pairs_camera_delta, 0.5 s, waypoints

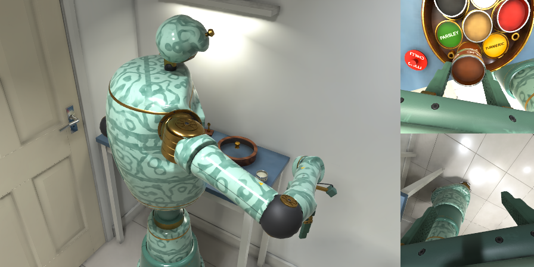R 304 277 1095, -3 83 55, 17 55 -82, 110. L -162 41 1644, -4 82 56, 45 52 -73, 52. Base. Camera 1051, 3 -83 -55

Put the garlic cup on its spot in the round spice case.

R: position x=+0 y=-1 z=+0 | L: position x=+0 y=+7 z=+0 rotation rx=-0.2 ry=+0.1 rz=-0.6 grip=-10 | base forward=+0 left=+0 turn_left=+0.0
